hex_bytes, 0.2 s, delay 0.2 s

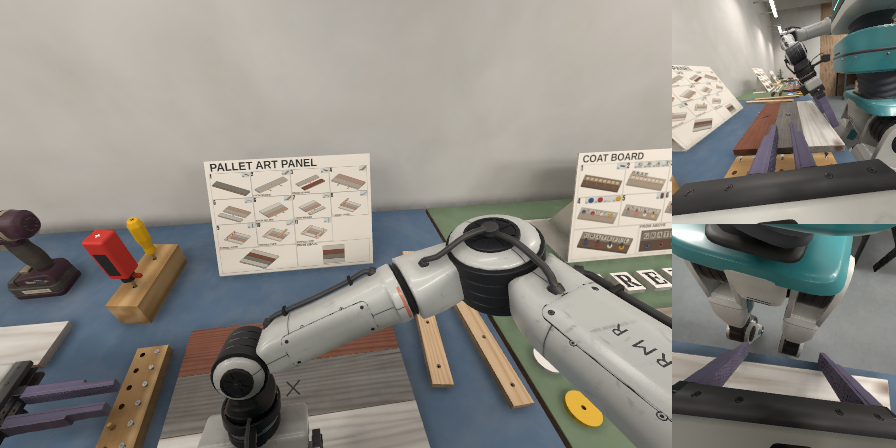R -93 557 23, 5 89 -45, -99 0 -12, 128. L -361 475 146, 97 12 19, 20 -5 -98, 22. Base. Head 0 40. Camera 575, 0 64 77, 100 0 0

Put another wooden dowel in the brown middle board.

80080080080080080000773B8247CB7DE7FA81BD3F800800800800800
